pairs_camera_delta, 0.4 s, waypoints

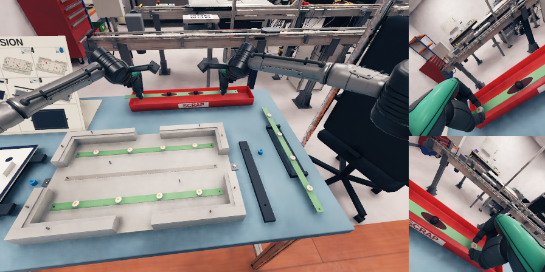R 68 -175 683, -3 54 84, -10 -84 54, 3, tips 15 34 124, 16 60 125, 7 45 64, -10 41 58, -22 42 52. L -230 -154 656, -2 54 84, 11 84 -53, 3, tips 15 -34 125, 16 -60 126, 6 -45 64, -10 -42 57, -22 -41 52. Base. Head -6 40. Camera 444, 1 -69 -72

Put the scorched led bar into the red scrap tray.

R: position x=+16 y=-20 z=+65 rotation rx=+2.6 ry=-0.3 rz=+0.3 grip=-3 thumb thumb_x=+1 thumb_y=+8 thumb_z=-2 index index_x=+1 index_y=-7 index_z=-2 middle middle_x=+0 middle_y=+0 middle_z=+0 ring ring_x=+0 ring_y=+0 ring_z=+0 little little_x=+1 little_y=-1 little_z=+1 | L: position x=+16 y=-19 z=+64 rotation rx=+2.2 ry=-0.5 rz=+0.3 grip=-3 thumb thumb_x=+1 thumb_y=-8 thumb_z=-2 index index_x=+2 index_y=+7 index_z=-3 middle middle_x=+0 middle_y=+0 middle_z=+0 ring ring_x=+0 ring_y=+0 ring_z=+0 little little_x=+0 little_y=+0 little_z=+0 | base forward=+0 left=+0 turn_left=+0.0 | head pan=+0.1 tilt=-0.1
